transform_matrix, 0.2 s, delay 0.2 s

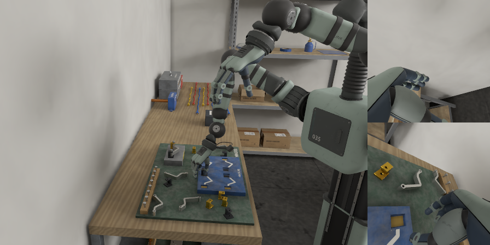R 418 -335 940, 0 1 -100, 98 21 0, 23, tips 13 15 104, 13 65 105, 5 37 62, -8 34 55. L 567 58 1415, 0 0 -100, -100 0 0, 81, tips 13 10 103, 18 -89 104, 3 -89 105, -11 -90 102. Base. Camera 951 604 1613, -40 -84 -38, -90 43 2
right matrix: -0.213 0.977 -0.003 0.418 0.977 0.213 0.012 -0.335 0.013 0.000 -1.000 0.940; gripper: 0.023; thumb: 0.013 0.015 0.104; index: 0.013 0.065 0.105; middle: 0.005 0.037 0.062; ring: -0.008 0.034 0.055
left matrix: 0.000 -1.000 -0.001 0.567 -1.000 0.000 0.002 0.058 -0.002 0.001 -1.000 1.415; gripper: 0.081; thumb: 0.013 0.010 0.103; index: 0.018 -0.089 0.104; middle: 0.003 -0.089 0.105; ring: -0.011 -0.090 0.102
base: 0.000 0.000 0.000

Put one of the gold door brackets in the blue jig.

right matrix: 0.106 0.994 -0.003 0.418 0.994 -0.106 0.007 -0.297 0.007 -0.004 -1.000 0.940; gripper: 0.024; thumb: 0.013 0.014 0.104; middle: 0.005 0.036 0.062
